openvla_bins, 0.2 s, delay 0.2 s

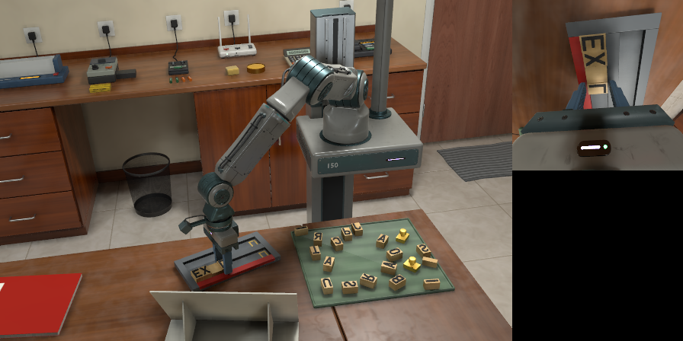R -85 241 1417, 5 87 49, -48 -41 78, 44. Base. Camera 928, -5 -87 -49

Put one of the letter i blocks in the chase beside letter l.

133 112 124 128 123 125 101 128 128 128
